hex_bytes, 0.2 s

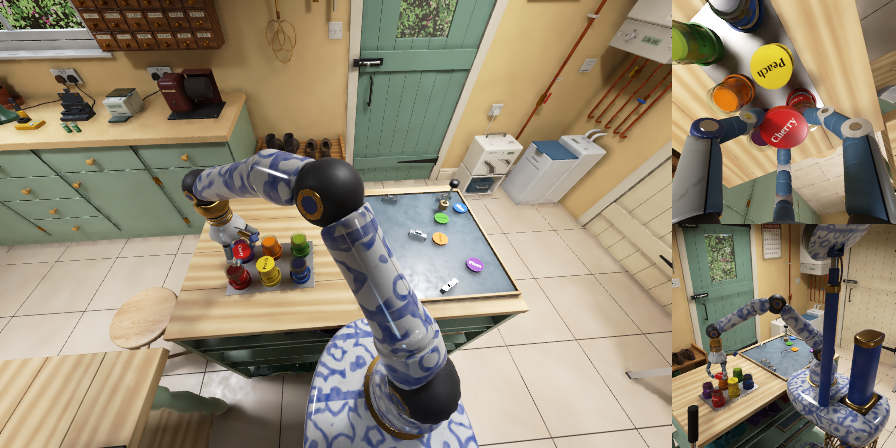R -281 582 388, 1 100 2, -83 2 -55, 50, tips 0 -33 146, 29 16 146, -29 17 146. Base. Head -4 50. Camera 742, 0 76 64, 100 0 0

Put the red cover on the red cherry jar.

7E997B8A97FC8027D5C04800800800800800800800800800800800800800800
